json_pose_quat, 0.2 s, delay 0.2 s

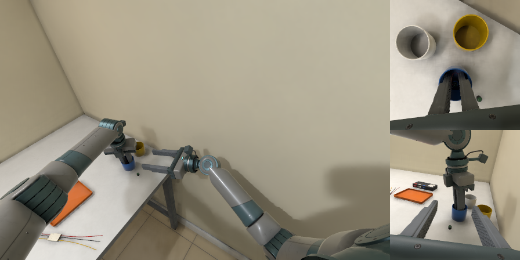R 674 -50 134, 61 76 -21, 77 -64 -6, 75. L 786 49 25, 14 -4 -99, -27 -96 0, 17. Camera 134 -32 757, 69 -28 -67, -37 -93 0
{"right": {"position": [0.674, -0.050, 0.134], "rotation": [0.290, -0.712, -0.312, -0.558], "gripper": 0.075}, "left": {"position": [0.786, 0.049, 0.025], "rotation": [0.012, 0.988, -0.137, 0.073], "gripper": 0.017}}

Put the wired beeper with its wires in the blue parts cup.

{"left": {"position": [0.776, 0.052, 0.080], "rotation": [0.013, 0.987, -0.137, 0.080]}}
